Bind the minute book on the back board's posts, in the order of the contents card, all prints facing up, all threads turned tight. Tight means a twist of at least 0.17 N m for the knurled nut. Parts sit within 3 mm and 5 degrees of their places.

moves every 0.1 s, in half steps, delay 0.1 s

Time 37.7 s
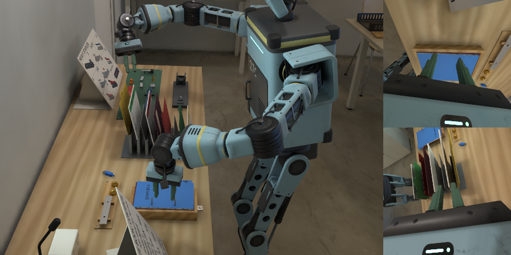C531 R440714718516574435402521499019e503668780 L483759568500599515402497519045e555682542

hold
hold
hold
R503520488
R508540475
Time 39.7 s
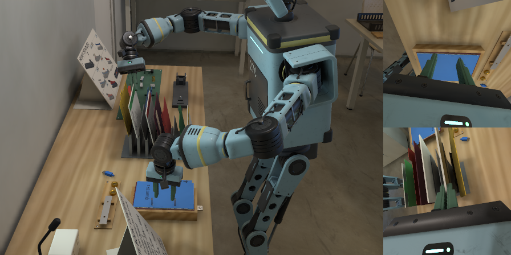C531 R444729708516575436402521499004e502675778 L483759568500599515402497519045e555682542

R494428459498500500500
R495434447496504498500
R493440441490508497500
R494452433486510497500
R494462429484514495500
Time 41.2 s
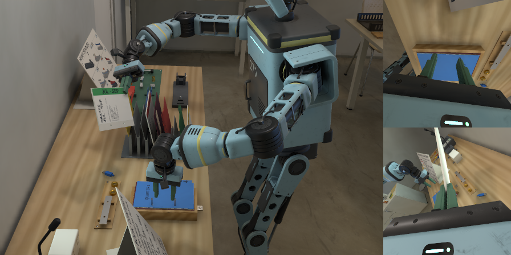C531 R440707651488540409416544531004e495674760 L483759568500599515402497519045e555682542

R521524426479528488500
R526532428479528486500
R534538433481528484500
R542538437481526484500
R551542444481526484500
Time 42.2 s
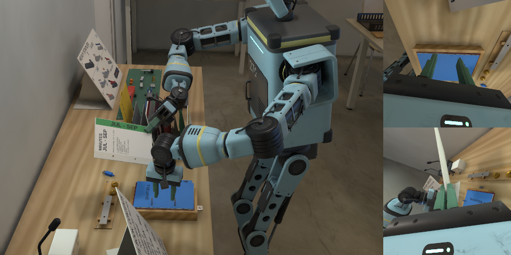C531 R465729618448521417458578546004e494687736 L483759568500599515402497519045e555682542

R590548480478520478500
R588552484476518476500e541590471
R583560487474514476500e548588476
R579564489472510477500
R571568492472508479500
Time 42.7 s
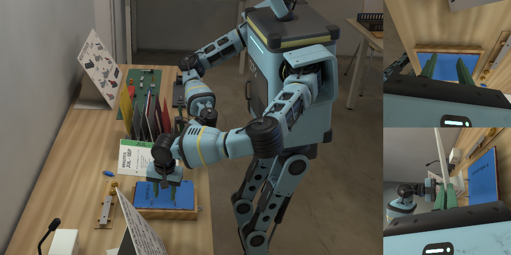C531 R489745613439516422484593532004e504710728 L483759568500599515402497519045e555682542

R561566491474506482500
R547560490477504484500e554554483
R533550489483504488500e542536480
R512536483491502493500
R496524482
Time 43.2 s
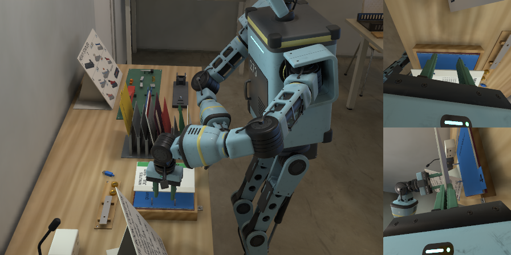C531 R502761610437510423500599512004e519729723 L483759568500599515402497519045e555682542

R491510487
hold
hold
hold
R500504496500500502500
R501510492
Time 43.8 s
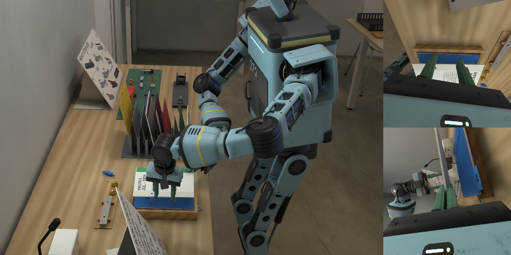C531 R501763608437510423501599512004e521730721 L483759568500599515402497519045e555682542

R503512492500500502500
R500510496
R502512498
R500514500
R500516500502500500500
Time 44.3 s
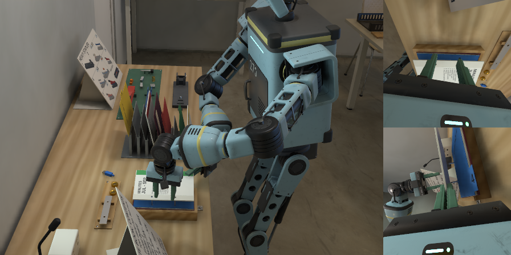C531 R501766607437509423500599512004e523731718 L483759568500599515402497519045e555682542

R500516498506500501500
R500516498510500501500
R500514500508500501500
R500510500504500500500
hold
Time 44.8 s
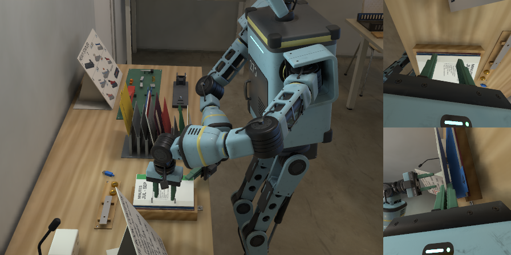C531 R501770606437514424500598518004e524731717 L483759568500599515402497519045e555682542

hold
hold
R500498500500500500515
hold
hold
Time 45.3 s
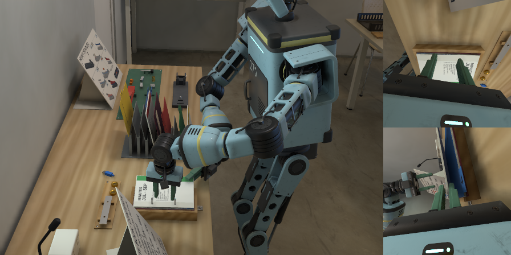C531 R501771606437515424500598519017e524731717 L483759568500599515402497519045e555682542

hold
R508500501
R526500504
R545498508e510510503
R563498512e514514503
R559490511502496504500
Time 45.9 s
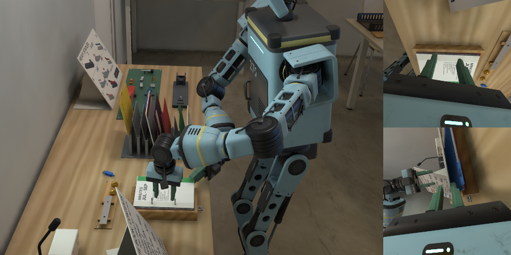C531 R505771607437515424500598519019e525732718 L483759568500599515402497519045e555682542

R539476509505488508500
R515460509509478513500
R499448510511472515500
R485440515513470517500e429438536
R474432518513468517500e422422539
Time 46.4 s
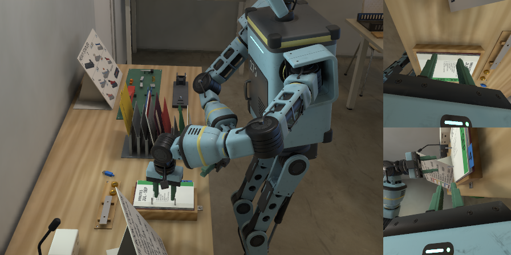C531 R515763610447514416488596524019e519729724 L483759568500599515402497519045e555682542

R464428523513468517500e424410546
R457426528511468517500e429400550
R453424536511468517500
R450426546513470517500
R449432556512470519500
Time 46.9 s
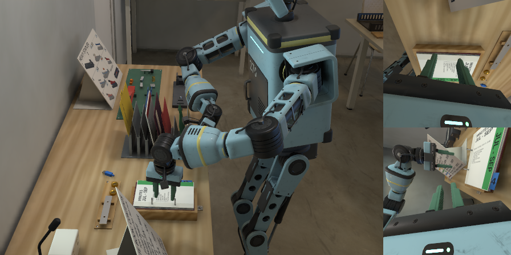C531 R505743618471518406465590528019e500704737 L483759568500599515402497519045e555682542

R450438564512470519500
R453448574514472519500
R456458585516472521500
R462470593516472523500
R467478602516474523500
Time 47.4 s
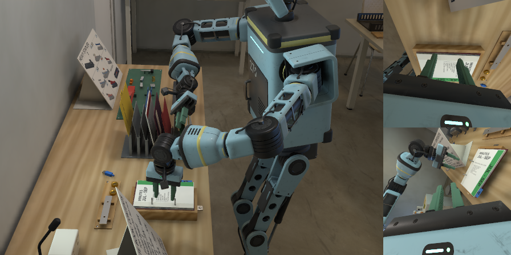C531 R494728634491526404445579527019e496682760 L483759568500599515402497519045e555682542

R473488606518476522500
R479494607518476522500
R487498607518476524500
R490502610518478524500
R494506610518478522500
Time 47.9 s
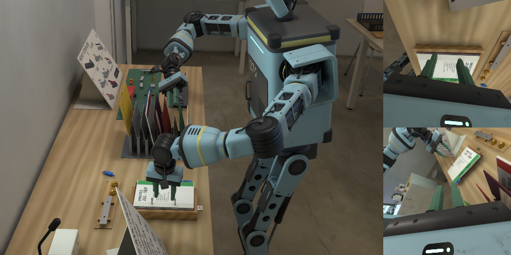C531 R486723666507543410422558522019e508681785 L483759568500599515402497519045e555682542

R498508610520476522500
R502510611520476522500
R506514611520476522500
R509520609520476520500
R509524603520476520500
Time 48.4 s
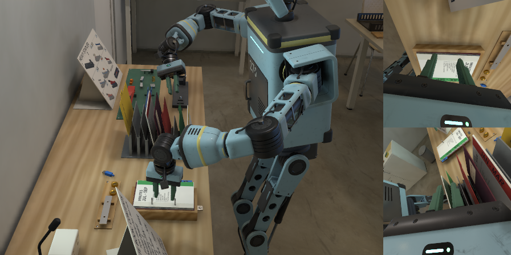C531 R486725693514559421409539513019e522677801 L483759568500599515402497519045e555682542

R510528589519480518500
R512534573517482516500
R512542545511488511500
R511548513506494505500e502504500
R508538497502498500500e492504495
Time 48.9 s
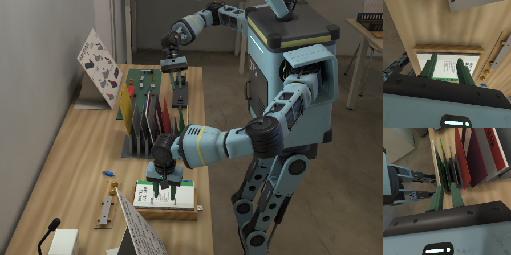C531 R489733718516574435402521500019e532676809 L483759568500599515402497519045e555682542

R503518494
hold
hold
hold
R505520486
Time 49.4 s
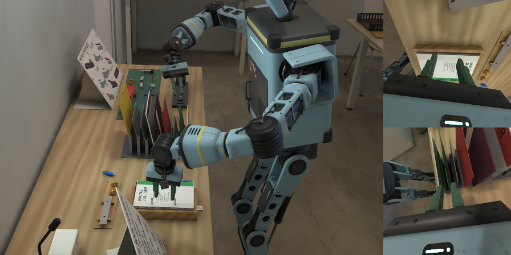C531 R491738718517575436402521499019e531676808 L483759568500599515402497519045e555682542

R508540473
R511550467
R511550467
R508540475
R505526484
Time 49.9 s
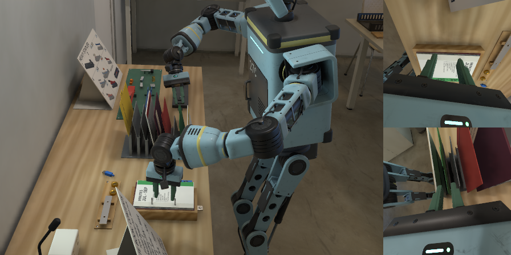C531 R492747712517575436402521499019e526680804 L483759568500599515402497519045e555682542

R503512492
hold
hold
R500500500500500500482
hold
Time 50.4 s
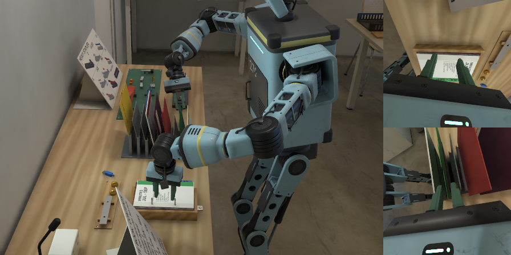C531 R493752709517575436402521499019e525682803 L483759568500599515402497519045e555682542

hold
hold
R500496500
R498478500
R495456493
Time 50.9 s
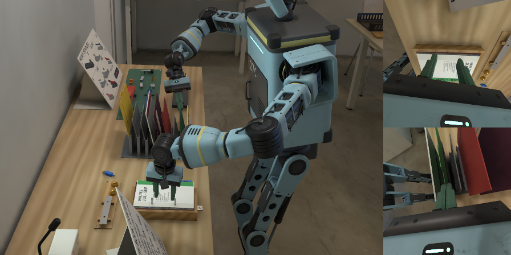C531 R493751709517575436402521499000e525682803 L483759568500599515402497519045e555682542

R494438477
R491428461498500498500e479474488
R480422450497506492500
R470424447493510485500
R461428442490514479500
